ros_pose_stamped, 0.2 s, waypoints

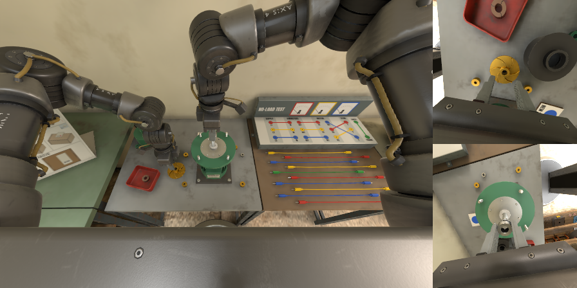R 444 13 270, 0 0 -100, -100 0 0, 28. L 428 197 81, -1 0 -100, 100 1 -1, 42. Base. Head 0 55. Camera 123 0 666, 57 0 -82, 0 -100 0
right_pose: {position: {x: 0.4441, y: 0.0130, z: 0.2698}, orientation: {x: -0.708, y: 0.706, z: -0.001, w: 0.001}}
right_gripper: {position: 0.0275}
left_pose: {position: {x: 0.4282, y: 0.1968, z: 0.0812}, orientation: {x: -0.704, y: -0.710, z: 0.003, w: 0.003}}
left_gripper: {position: 0.0420}
base: {forward: 0.0000, left: 0.0000, turn_left: 0.000}
head: {pan: -0.001, tilt: 0.960}

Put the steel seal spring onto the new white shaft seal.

right_pose: {position: {x: 0.4438, y: 0.0135, z: 0.2695}, orientation: {x: -0.710, y: 0.704, z: 0.000, w: 0.001}}
right_gripper: {position: 0.0000}
left_pose: {position: {x: 0.4282, y: 0.1968, z: 0.0532}, orientation: {x: -0.710, y: -0.704, z: -0.003, w: 0.000}}
head: {pan: 0.002, tilt: 0.959}
